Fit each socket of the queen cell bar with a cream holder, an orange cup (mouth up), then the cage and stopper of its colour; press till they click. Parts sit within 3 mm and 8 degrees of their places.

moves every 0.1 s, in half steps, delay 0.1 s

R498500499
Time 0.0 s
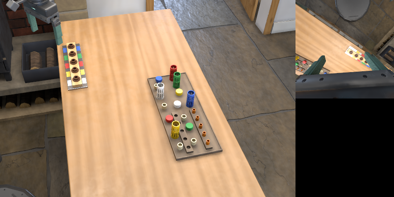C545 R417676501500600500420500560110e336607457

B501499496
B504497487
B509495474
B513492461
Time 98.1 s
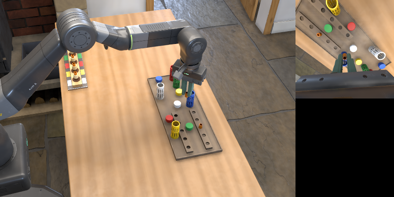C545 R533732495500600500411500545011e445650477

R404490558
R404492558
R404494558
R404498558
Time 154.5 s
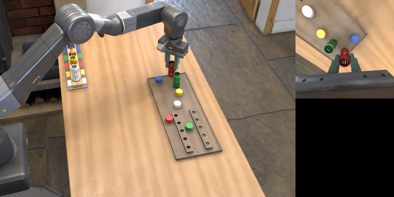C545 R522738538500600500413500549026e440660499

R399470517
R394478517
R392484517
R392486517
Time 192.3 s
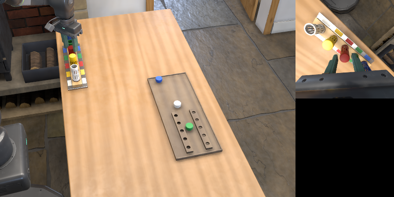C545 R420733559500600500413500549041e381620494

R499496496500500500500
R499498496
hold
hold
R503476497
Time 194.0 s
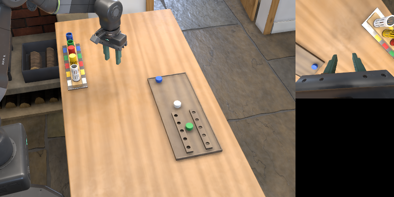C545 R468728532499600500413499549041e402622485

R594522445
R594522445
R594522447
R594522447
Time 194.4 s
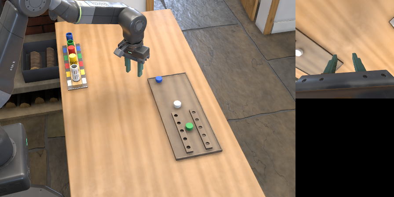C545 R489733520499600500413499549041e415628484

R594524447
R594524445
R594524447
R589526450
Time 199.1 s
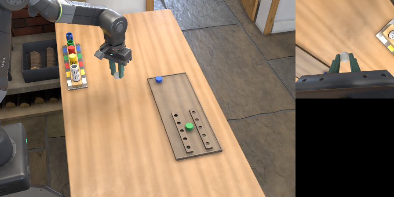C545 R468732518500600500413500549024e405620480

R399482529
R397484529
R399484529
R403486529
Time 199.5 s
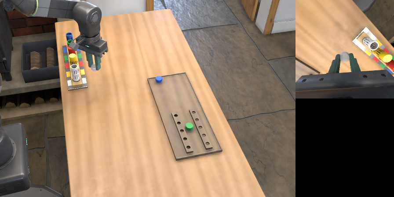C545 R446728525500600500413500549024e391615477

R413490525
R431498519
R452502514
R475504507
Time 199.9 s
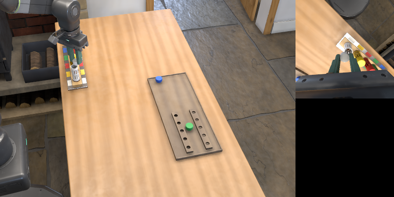C545 R429727531500600500413500549024e382612475

hold
hold
R501498498
hold
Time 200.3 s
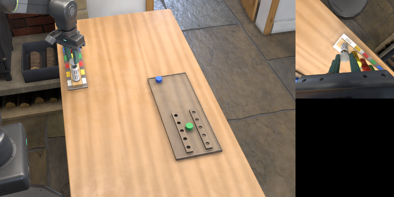C545 R427727532500600500413500549024e380612475

hold
hold
hold
R501500496
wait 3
R499508497
R499518497
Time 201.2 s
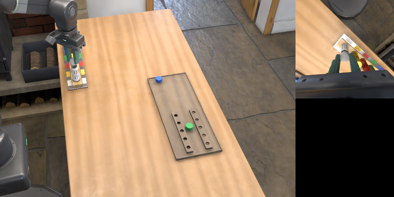C545 R427727531500600500413500549024e381612475

R500518500
R500514500
R499510497
R499510497
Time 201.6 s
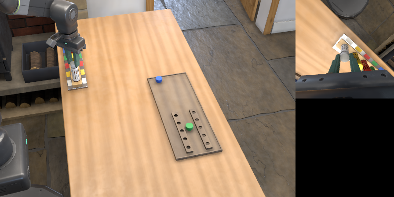C545 R427731532500600500413500549024e382613477

R501510498
R501512498
R501518498
R501522498
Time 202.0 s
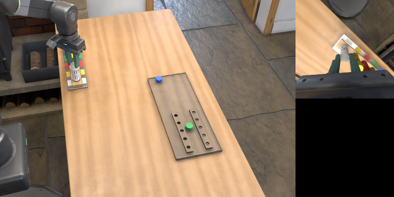C545 R427732532500600500413500549024e382613478

hold
R499522497
hold
hold
R499512497497500501517
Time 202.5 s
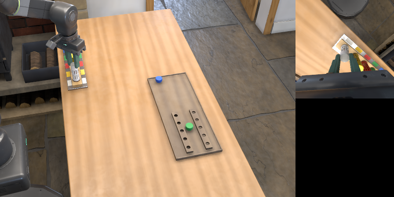C545 R427732532500600501413500549024e382613478

R499504497
R499502497500500500500
hold
hold
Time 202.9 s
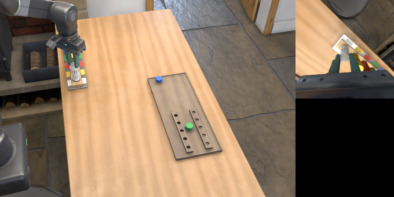C545 R427733531500600500413500549035e382613478

hold
hold
hold
R503480499
R508462494
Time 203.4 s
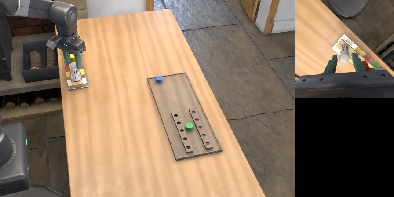C545 R427732531500600500413500549041e382613478

R531456480
R559460466
R578476457
R589490450
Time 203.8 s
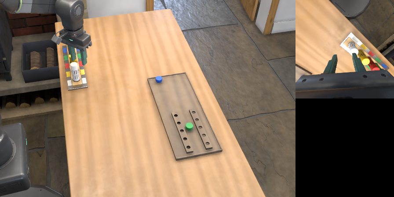C545 R436724527500600500413500549041e382612473

R594502447
R594508447
R591512449
R591514449
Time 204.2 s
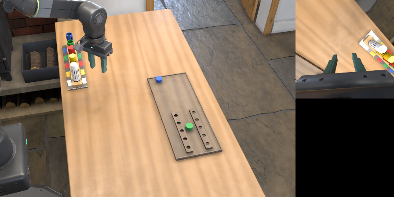C545 R456724515500600500413499549041e391613472

R593516449
R593518449
R591518451
R589520450
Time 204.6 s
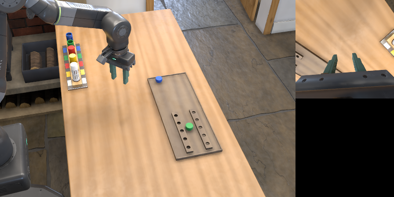C545 R477728504499600500413499549041e404618473

R589520448
R589520448
R589520450
R589522450
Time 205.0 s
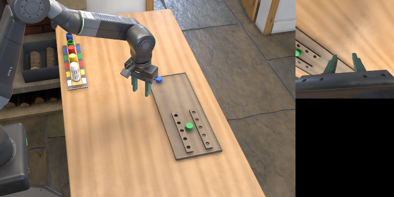C545 R497733493499600500413499549041e419625472

R591522451
R591522451
R589524450
R586524451
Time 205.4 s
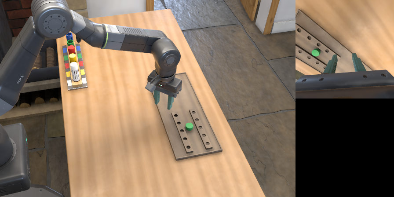C545 R517738482499600500413499549041e434635470

R583524455
R576524459
R558522468
R538518478
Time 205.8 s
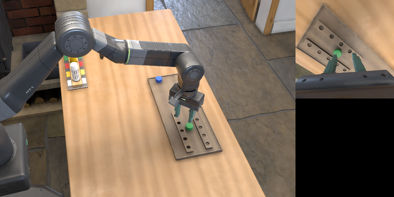C545 R535744472499600500413499549041e448649466

R518510489
hold
hold
hold
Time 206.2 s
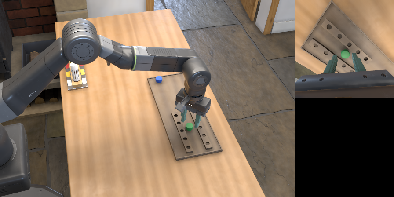C545 R538746470500600500413500549041e452654465

hold
hold
R497498501
hold
R497498501
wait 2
R497514501
R497528501
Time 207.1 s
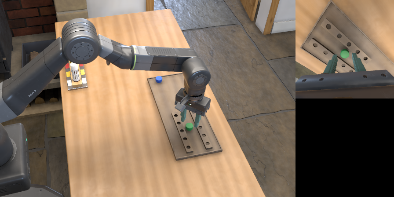C545 R538746470500600500413500549041e452654465

R498526499
R498514499
R496506499
hold
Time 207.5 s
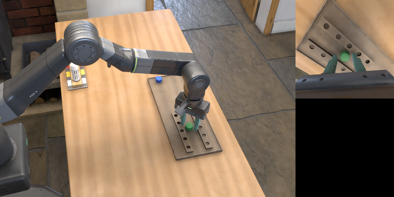C545 R538751470500600500413500549041e453656465

hold
R500498500500500500460
hold
hold
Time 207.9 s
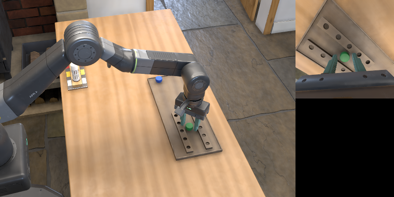C545 R538751470500600500413500549039e453656465

hold
hold
hold
R492482504
R484464510
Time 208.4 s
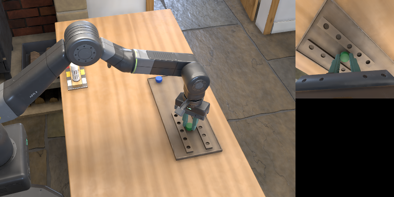C545 R538751470500600500413500549024e453656465

R462458528
R439462548
R424466562
R417470566
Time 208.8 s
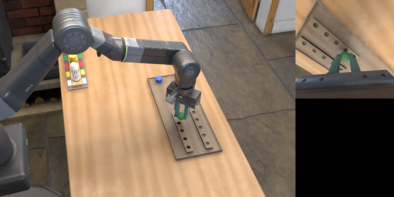C545 R529743478500600500413500549024e446647468

R414472568
R414474570
R414476570
R414478568
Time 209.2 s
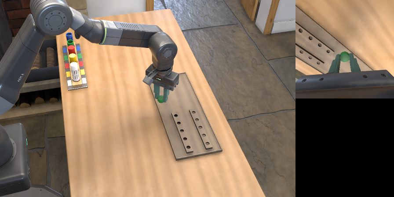C545 R510737494500600500413500549024e432635474

R414480568
R414480568
R414480568
R414480568
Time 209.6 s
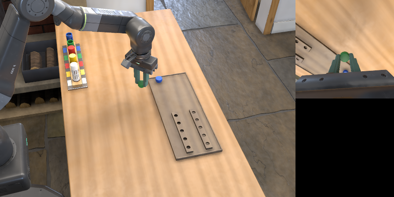C545 R492733509500600500413500549024e419628479

R414480568
R414480568
R414482568
R414482568
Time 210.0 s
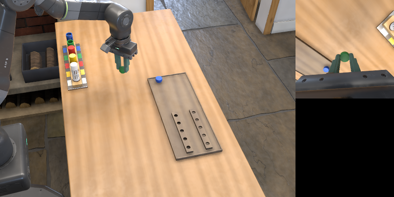C545 R473729525500600500413500549024e407623482

R412484567
R412484567
R414484568
R414484568
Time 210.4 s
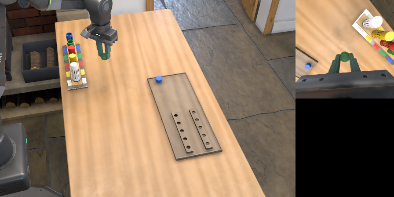C545 R455726540500600500413500549024e397620486

R414486568
R414490568
R414492568
R414494568
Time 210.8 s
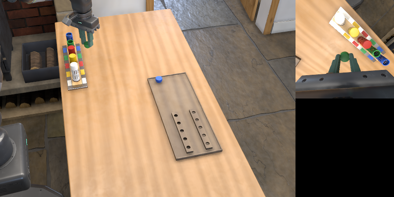C545 R436723556500600500413501549024e388620491

R420500563
R428508555
R445518542
R465522527
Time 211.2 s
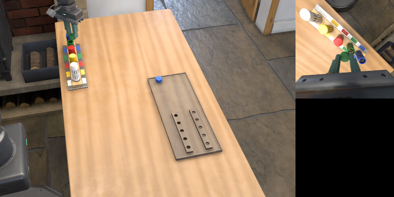C545 R419724570500600500413500549024e381622497

R484516510
R496504501
hold
hold
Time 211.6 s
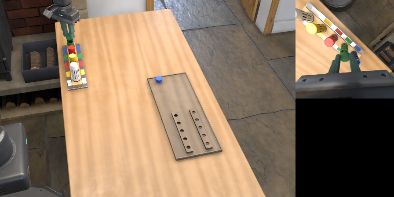C545 R416727573500600500413500549024e380623500

hold
hold
R501498496
hold
R501500496
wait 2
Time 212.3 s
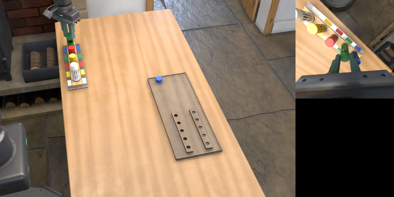C545 R417727572500600500413500549024e380623500

R499498497
R499504497
R499514497
R499518497
R501514498
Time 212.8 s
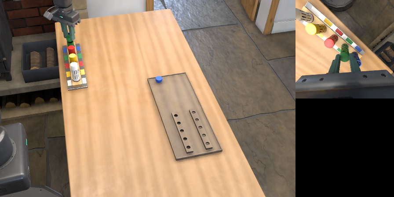C545 R416730572500600500413500549024e380624501

R501510498
R499510497
R499510497
R501510498
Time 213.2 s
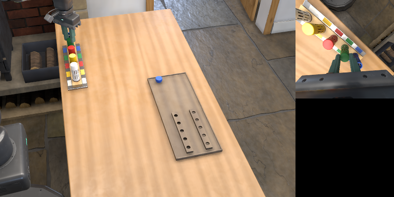C545 R416732572500600500413500549024e381625502

R501516498
R501520498
R499524497
hold
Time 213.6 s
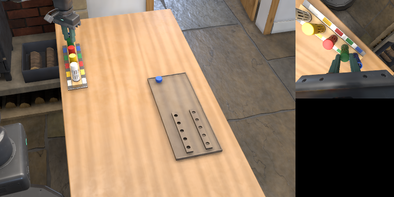C545 R416732572500600500413500549024e381625502

hold
R501526498
R501530498
hold
hold
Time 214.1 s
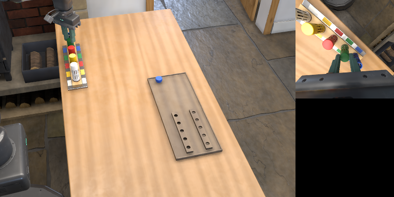C545 R416732572500600501413500549024e381625502

R501516498497500501517
R501506498
R501502498
hold
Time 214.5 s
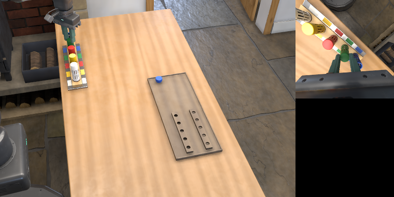C545 R416732572500600499413500549024e381625502

hold
hold
hold
R499498497
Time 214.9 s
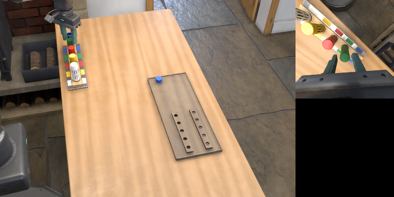C545 R417733572500600499413500549041e381625503

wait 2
R501480496
R508462494
R532454485
R558460474
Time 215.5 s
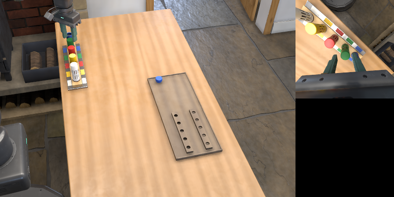C545 R417729572500600500413500549041e381624501

R582476467
R593494462
R598508459
R597514459
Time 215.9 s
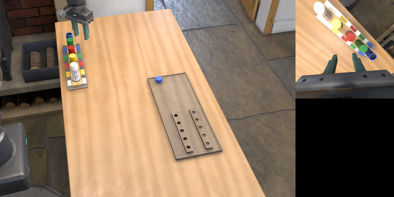C545 R434723565500600500413500549041e387623497

R596516461
R596520461
R596522461
R594524460
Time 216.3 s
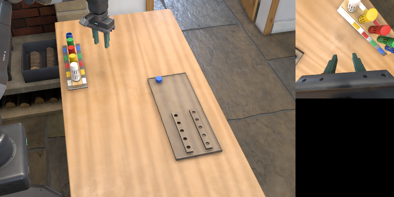C545 R455727557499600500413500549041e398626497

R594524460
R594526460
R592526459
R592526459
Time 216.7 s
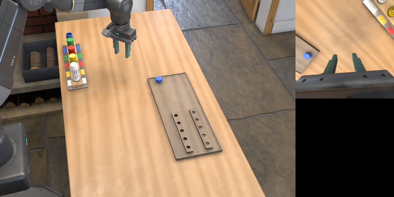C545 R476733548499600500413500549041e411633497

R594526460
R592528461
R587528464
R577528467
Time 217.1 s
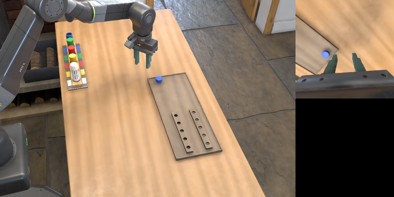C545 R497739539499600499413500549041e425642497

R559526472
R541520481
R520510489
hold
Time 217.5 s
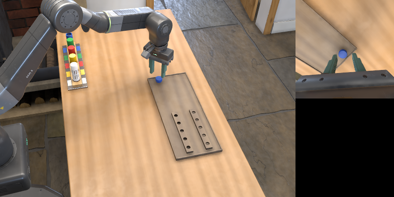C545 R511745534499600500413500549041e434650496

R498498499
hold
hold
hold
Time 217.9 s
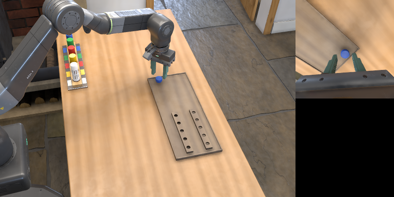C545 R512746533500600499413500549041e435651496

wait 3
R496514499
R496528499
R498526499
R499514497
